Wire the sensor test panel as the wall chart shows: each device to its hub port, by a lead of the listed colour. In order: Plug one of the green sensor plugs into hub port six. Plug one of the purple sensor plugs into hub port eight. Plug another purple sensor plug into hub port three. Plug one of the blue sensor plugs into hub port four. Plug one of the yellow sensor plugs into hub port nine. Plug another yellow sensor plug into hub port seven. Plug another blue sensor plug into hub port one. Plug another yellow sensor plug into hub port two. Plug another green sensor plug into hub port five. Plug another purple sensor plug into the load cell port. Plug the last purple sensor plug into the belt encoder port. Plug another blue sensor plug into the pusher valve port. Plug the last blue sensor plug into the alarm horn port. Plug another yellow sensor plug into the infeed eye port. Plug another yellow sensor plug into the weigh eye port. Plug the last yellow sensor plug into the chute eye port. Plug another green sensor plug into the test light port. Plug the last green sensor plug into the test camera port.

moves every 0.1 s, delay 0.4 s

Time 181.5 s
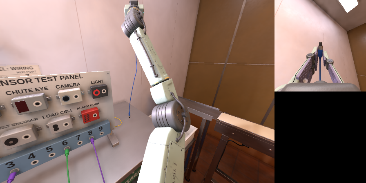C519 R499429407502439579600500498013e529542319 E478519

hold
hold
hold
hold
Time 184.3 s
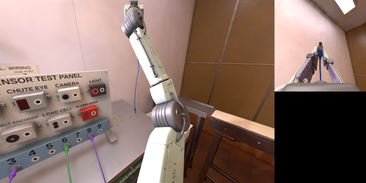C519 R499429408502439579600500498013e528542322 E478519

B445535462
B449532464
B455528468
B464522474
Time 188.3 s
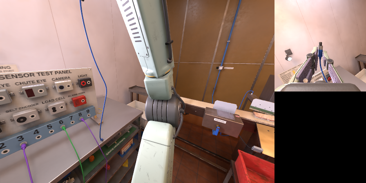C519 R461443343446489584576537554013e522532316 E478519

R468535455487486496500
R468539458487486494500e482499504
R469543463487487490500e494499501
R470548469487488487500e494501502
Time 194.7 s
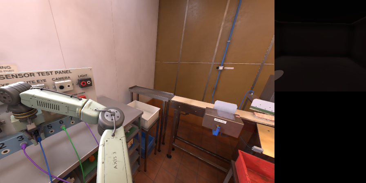C519 R382587340487599510562500579013e476556331 E478519

hold
hold
hold
hold
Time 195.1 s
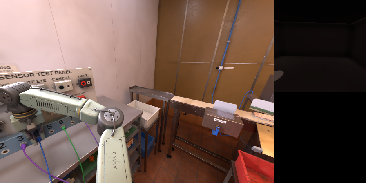C519 R382587341487599510562500579017e475556331 E478519

R501498499
R505489496
R510479491
R518474485
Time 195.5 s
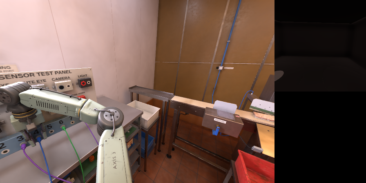C519 R382587341487599510562500579029e475556331 E478519

R522475482
R516483487
R507493495e506494499
hold
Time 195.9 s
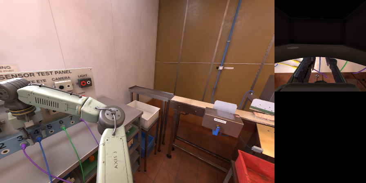C519 R385581338487599510562500579029e476554330 E478519

hold
hold
hold
hold
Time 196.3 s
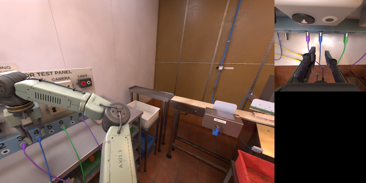C519 R391576334487599511562500579029e481551330 E478519

hold
hold
hold
R510501497
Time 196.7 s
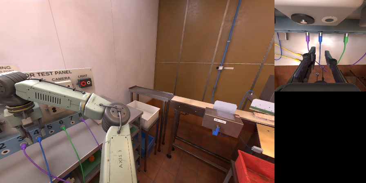C519 R390576334488599510562500579029e481551330 E478519

R521502495499500500500
R537503492499500499500
R548505490e545505504
R555506490498499499500e551508503
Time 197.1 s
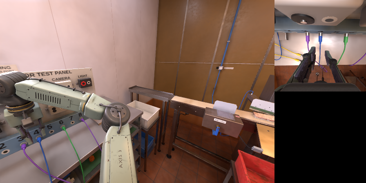C519 R392576333488599510562500579029e483551330 E478519

R557505492e557502497
R558505496498499500500e561499491
R556506499499499500500e559504489
R552506505499498501500e556507486
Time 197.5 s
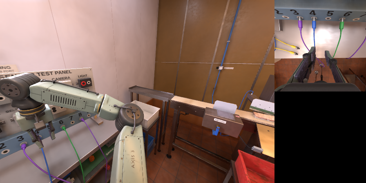C519 R407577330488599510562500579029e494552332 E478519

R546505510499498502500e552505483
R536503512499498503500e540507485
R524502511e525510492
R512502507499499501500e511507497
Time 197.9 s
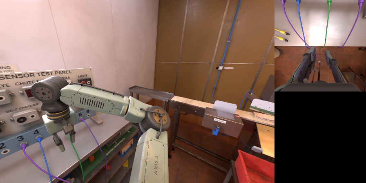C519 R433580329486599508560502580029e524555328 E478519

hold
hold
hold
hold
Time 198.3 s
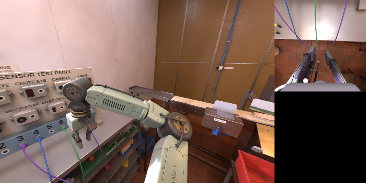C519 R443581333483598507558504581029e536557324 E478519

hold
B503499500
B510496500
B520492500
B532488500
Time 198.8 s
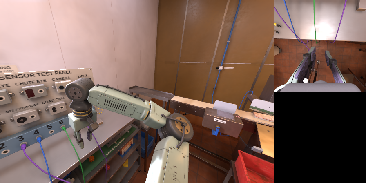C519 R444581334483598507558505581029e537558324 E478519

B542484500
B550481500
B557478500
B562476500
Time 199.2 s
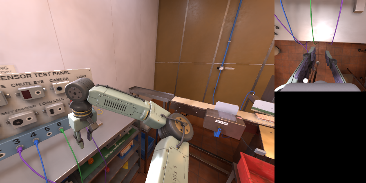C519 R444581334483598507558504581029e537558322 E478519

B564475500
B564475500
B563476500
B561477500
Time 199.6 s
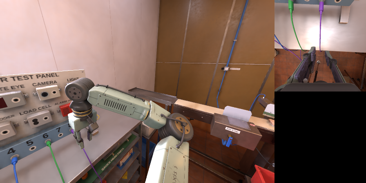C519 R444581334483598507558505581029e537558324 E478519

B556479500
B549481500
B540484500
B530488500
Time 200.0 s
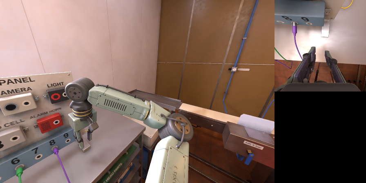C519 R444581334483598507558505581029e537558323 E478519

B519493500
B509497500
hold
B500500500
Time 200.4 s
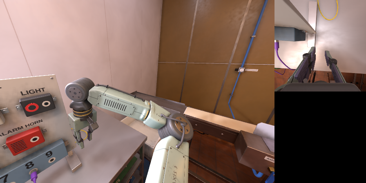C519 R444581334483598506558505581029e537558322 E478519

B502499500
B504498500
B505498500
B506498500
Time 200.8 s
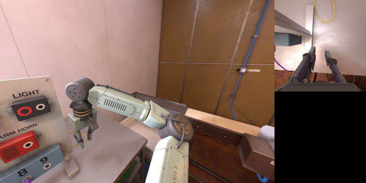C519 R444581334483598507558505581029e537558324 E478519

B506498500
B507497500
B508497500
B509497500
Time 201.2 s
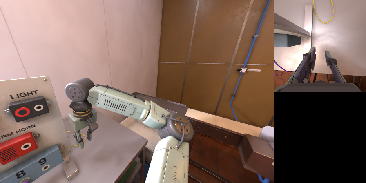C519 R444581334483598507558505581029e537558323 E478519

B509497500
B509496500
B510496500
B510496500
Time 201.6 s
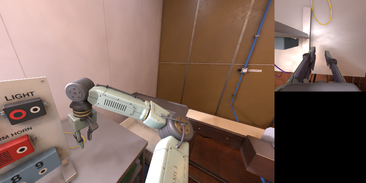C519 R444581334483598507558505581029e537558323 E478519

B511496500
B511496500
B510496500
B510496500
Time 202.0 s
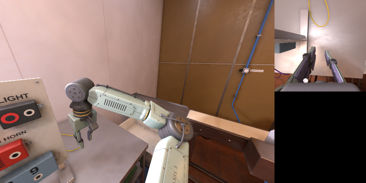C519 R444581334483598507558505581029e536558323 E478519

B510496500
B510496500
B510496500
B509496500
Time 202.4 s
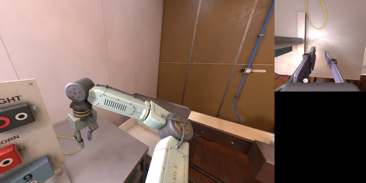C519 R444581334483598507558505581029e537558324 E478519

B508497500
B508497500
B508497500
B507498500
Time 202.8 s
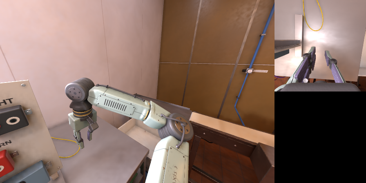C519 R444581334483598507558505581029e537558323 E478519

B505498500
B504498500
B503498500
B503499500
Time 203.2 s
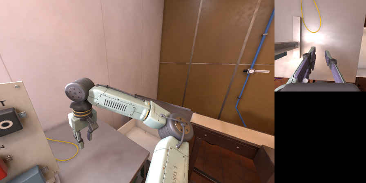C519 R444581334483598507558505581029e537558323 E478519

hold
hold
hold
B501500500
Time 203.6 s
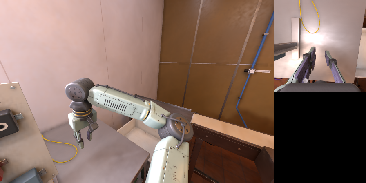C519 R444581334483598507558505581029e536558323 E478519

B502499500
B503499500
B503499500
B504499500
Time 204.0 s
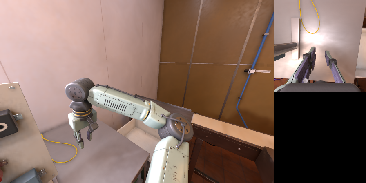C519 R444581334483598507558505581029e537558324 E478519

B504498500
B505498500
B505498500
B505498500
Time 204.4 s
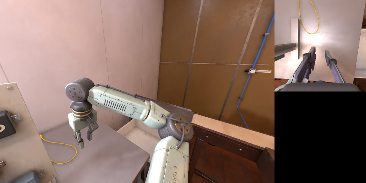C519 R444581334483598507558505581029e537558323 E478519

B505498500
B505498500
B505498500
B505498500
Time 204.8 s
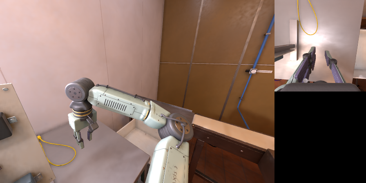C519 R444581334483598507558505581029e537558323 E478519

B504498500
B504499500
B503499500
B503499500
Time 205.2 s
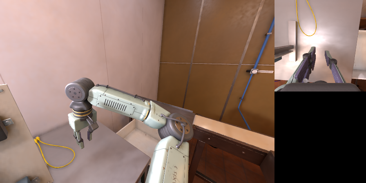C519 R444581334483598507558505581029e537558323 E478519

hold
B502499500
hold
hold
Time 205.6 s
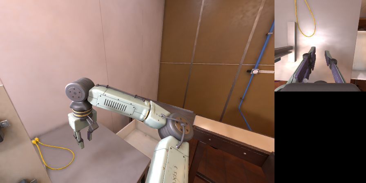C519 R444581334483598507558505581029e537558323 E478519

hold
hold
R489502502500500499500
R475505504499500498500
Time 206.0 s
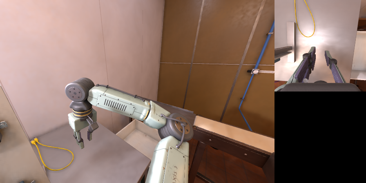C519 R444581334483598507558505581029e537558323 E478519

R457509507499500497500
R446511508499501496500e447489516
R440512509499501496500e439489514
R438512509499501496500e436493511
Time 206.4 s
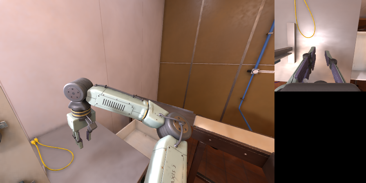C519 R441582334483598507558504581029e535558324 E478519

R438513510499501497500e435497507
R437513510499501497500e433500503
R438512510499500497500e432502498
R440512509499500497500e433504493
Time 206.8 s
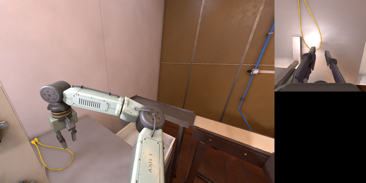C519 R419586338490599504559503581029e514554330 E478519

R442511509499501497500e434506488
R447511508500501497500e439507484
R460508506e453506485
R472506504501500499500e468504487
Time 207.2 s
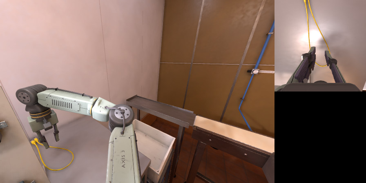C519 R390592342496600501560502580029e479554331 E478519

R486503503
R492501502
R497500502500500501500
hold
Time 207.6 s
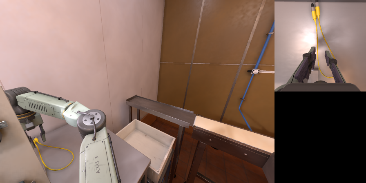C519 R373595344500600500560500580029e458556325 E478519

hold
hold
R499506499
R497513499
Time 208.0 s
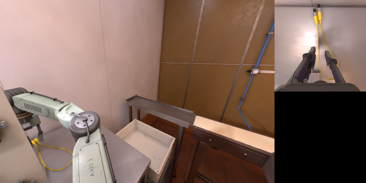C519 R371596345500600500560500580029e455557323 E478519

R496523499
R496528499
R497527499
R498521500
R500514500
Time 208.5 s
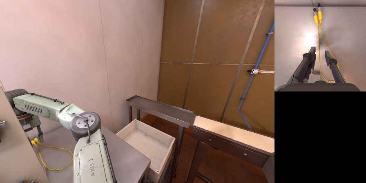C519 R370598345500600500560500580029e456558324 E478519

R500509500e502501501
R500505500
hold
hold
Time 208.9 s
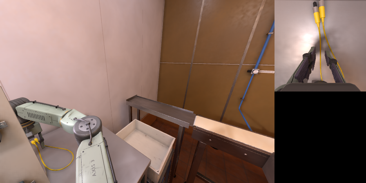C519 R369609344500600500560500580029e456564326 E478519

R500501500500500500490
R500501500500500500490
R500502500500500500490
R500501500500500500477
hold
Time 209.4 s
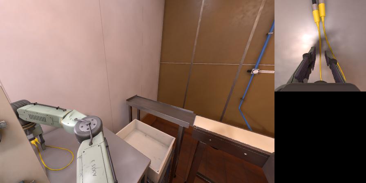C519 R369610345500600500560500580029e456564326 E478519

hold
hold
hold
hold
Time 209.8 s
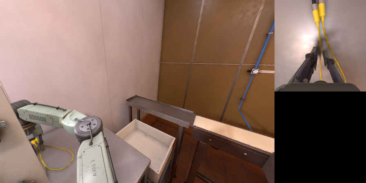C519 R369611345500600500561500580012e456564326 E478519

hold
R500496500
R500488500
R500480500
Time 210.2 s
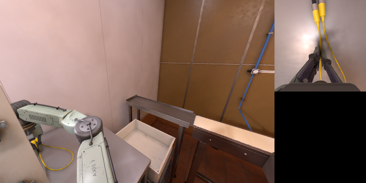C519 R369611345500600500561500580004e456564326 E478519

R500478499
R500484500
R500492500
hold
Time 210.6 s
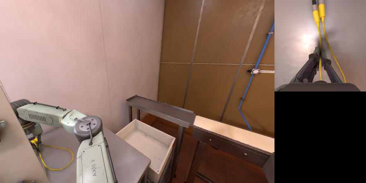C519 R369609345500600500561500580004e456563326 E478519

R500500500
hold
hold
hold
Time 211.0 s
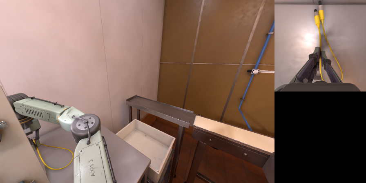C519 R369602344500600500561500580004e455560324 E478519

R508494501
R518488503500499500500
R534481505500498500500e534487511
R546482506500497500500e545487514
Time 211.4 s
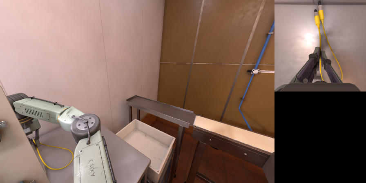C519 R369602344500600500561500580004e455560324 E478519

R553488507499497499500e551492514
R556498507499496499500e555498513
R554510507499496499500e555504511
R551518507499497499500e552509509
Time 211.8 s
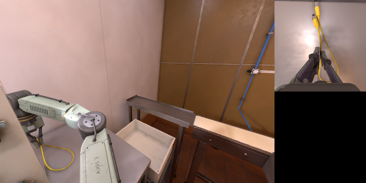C519 R378597346499600501559500581004e468556329 E478519

R536519505499498499500e536511506
R523515503e523508503
R510509501e510504501
R505505501
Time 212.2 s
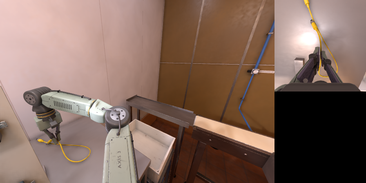C519 R400597349499600501555499584004e490557333 E478519

R502502500500499500500
hold
hold
hold
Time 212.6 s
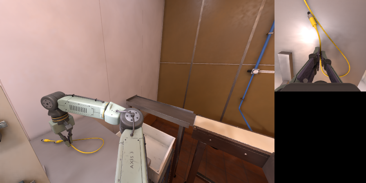C519 R409603350500600500554500584004e496559334 E478519

R500507500
R500514501
R500519501
R500517500499500500525
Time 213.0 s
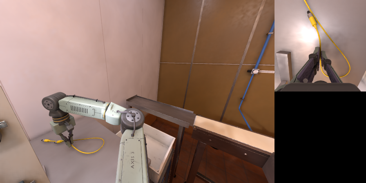C519 R409603350500600500553500585004e497560334 E478519

R500511499
R500504500
hold
hold
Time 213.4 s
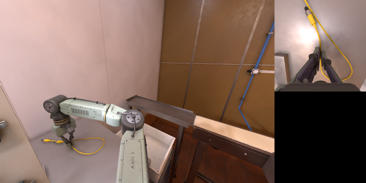C519 R409608350500600500553500585004e497562335 E478519

hold
hold
R498500502
R496500503
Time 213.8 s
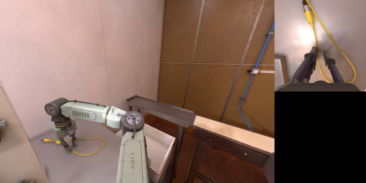C519 R409610350500600500553500585026e497564336 E478519

R492500505
R489500507
R487500508e487497499
R487500508
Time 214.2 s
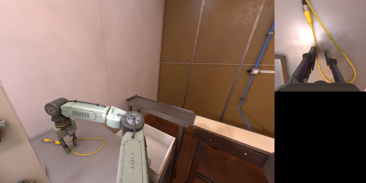C519 R409610350500600500553500585029e497564336 E478519

R487499509501501502500
R487500509502500503500
R488500510503500504500
R488499510504500505500
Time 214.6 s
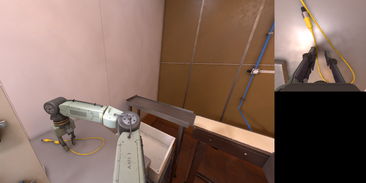C519 R404611353500600499553500585029e491564335 E478519

R488499510505500507500
R488499510505500508500
R491499509504500507500
R494499506503500505500
